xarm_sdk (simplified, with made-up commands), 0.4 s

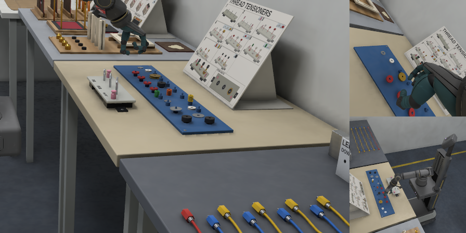R 536 156 83, 4 -1 -100, 97 23 3, 17, tips 14 19 91, 14 61 92, 6 36 62. Base. Camera 35 -1536 470, 34 89 -31, 94 -33 8
arm.set_servo_cartesian([536.2, 155.9, 83.0, 178.0, 0.8, 103.2])
arm.set_gripper_position(182)
arm.move_thumb(14.2, 18.6, 90.8)
arm.move_index(14.2, 60.7, 91.9)
arm.move_middle(5.5, 36.4, 61.9)
base.move(0.0, 0.0, 0.0)

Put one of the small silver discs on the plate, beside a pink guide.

arm.set_servo_cartesian([583.9, 256.4, 79.8, 177.4, 0.2, 105.9])
arm.set_gripper_position(186)
arm.move_thumb(14.1, 18.6, 90.7)
arm.move_index(14.2, 60.8, 91.8)
arm.move_middle(5.5, 36.4, 62.0)
base.move(0.0, -0.1, 0.0)
